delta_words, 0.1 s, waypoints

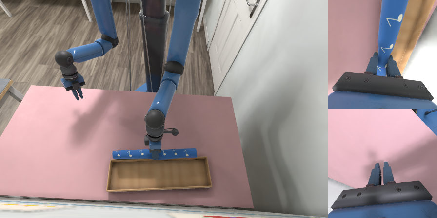R -442 748 508, -3 96 -28, 74 21 64, 12. L -10 762 202, 1 94 -33, 2 -33 -94, 26. Camera 1624, 3 86 51, 100 -4 0

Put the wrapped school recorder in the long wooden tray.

R right 1 tipaway 0 L right 18 down 5 near 34 tipnear 4 ccw 1 close 26
